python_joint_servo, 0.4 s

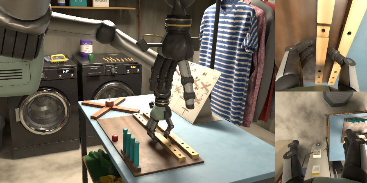R joints -14 133 25 125 -67 35 58, 415 -338 379, 0 0 -100, 0 100 0, 126, tips 0 -75 145, 23 74 147, 0 74 147, -23 74 147. L joints 84 10 -117 60 -63 8 -36, 613 107 30, 0 1 -100, 100 0 0, 36, tips 0 28 145, 23 -26 146, 0 -26 147, -23 -26 147. Torso joints 802. Base. Camera 82 -922 580, 36 89 -29, 93 -37 2
right.servo_j([-0.247, 2.318, 0.429, 2.183, -1.166, 0.619, 1.004])
right.gripper.move(0.126)
right.move_thumb(0.000, -0.075, 0.145)
right.move_index(0.023, 0.074, 0.147)
right.move_middle(0.000, 0.074, 0.147)
right.move_ring(-0.023, 0.074, 0.147)
left.servo_j([1.466, 0.173, -2.046, 1.049, -1.096, 0.139, -0.632])
left.gripper.move(0.036)
left.move_thumb(0.000, 0.028, 0.145)
left.move_index(0.023, -0.026, 0.146)
left.move_middle(0.000, -0.026, 0.147)
left.move_ring(-0.023, -0.026, 0.147)
torso.move(0.802)
base.move(0.000, 0.000, 0.000)

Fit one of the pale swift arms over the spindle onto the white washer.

left.gripper.move(0.024)
left.move_thumb(0.000, 0.025, 0.145)
left.move_index(0.023, -0.017, 0.146)
left.move_middle(0.000, -0.017, 0.147)
left.move_ring(-0.023, -0.017, 0.147)
